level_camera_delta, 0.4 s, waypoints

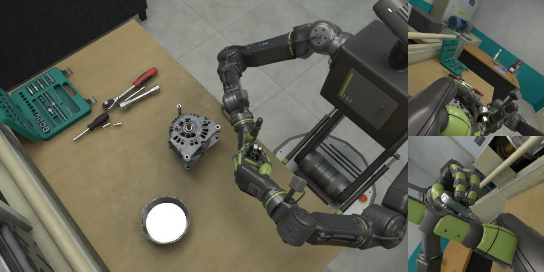R 174 943 413, 79 5 -61, -61 10 -79, 21, tips 123 5 33, 21 42 63, 5 41 65, -9 36 58, -27 43 69. L 117 865 424, 16 35 92, 98 1 -18, 14, tips 13 -32 124, 23 -61 126, 6 -61 126, -10 -43 56, -22 -42 51. Camera 1968, -1 88 47, 100 1 0

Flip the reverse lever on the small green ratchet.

R500500500500500500501t500499500i500501500m500499496r498504502l500500500 L500500500500500500518t501508500i500490500m500490499r500502508l500502506
